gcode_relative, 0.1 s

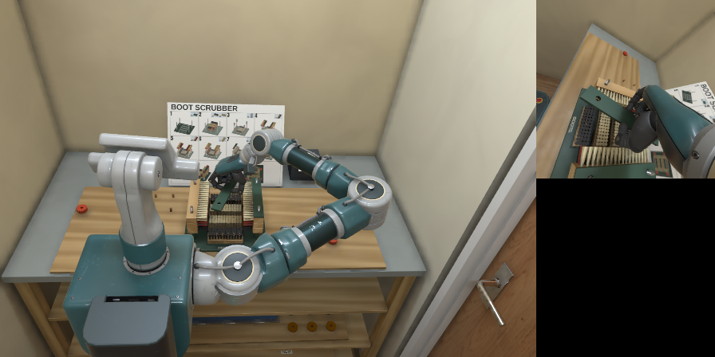R 475 -145 184, -2 1 -100, 31 95 0, 15, tips 18 26 107, 17 67 108, 6 45 63, -10 43 56, -22 41 51. Base. Camera -424 -153 996, 76 -9 -64, -6 -100 7

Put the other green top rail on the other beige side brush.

G91 G1 X6.8 Y23.5 Z-1.2 A-0.3 B0.1 C4.7 S0.0
